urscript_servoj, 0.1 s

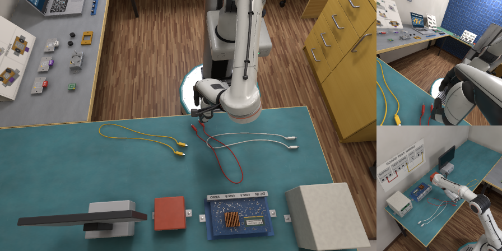R joints 11 36 77 -68 127 122, 556 -215 133, 0 -23 -97, -99 -14 3, 10, tips 24 44 154, 25 89 157, 9 62 105, -14 57 94, -30 55 85. Torso joints 465. Base. Camera 961 -253 841, -44 -1 -90, 7 100 -4
servoj([0.1852, 0.6244, 1.3363, -1.1796, 2.2176, 2.1363])
rq_move(236)
set_thumb([0.024, 0.044, 0.154])
set_index([0.025, 0.089, 0.157])
set_middle([0.009, 0.062, 0.105])
set_ring([-0.014, 0.057, 0.094])
set_little([-0.030, 0.055, 0.085])
set_torso([0.465])
set_base([0.000, 0.000, 0.0000])

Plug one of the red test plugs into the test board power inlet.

servoj([0.1883, 0.6985, 1.2591, -1.1698, 2.3019, 2.2314])
set_thumb([0.025, 0.044, 0.154])
set_little([-0.030, 0.056, 0.084])
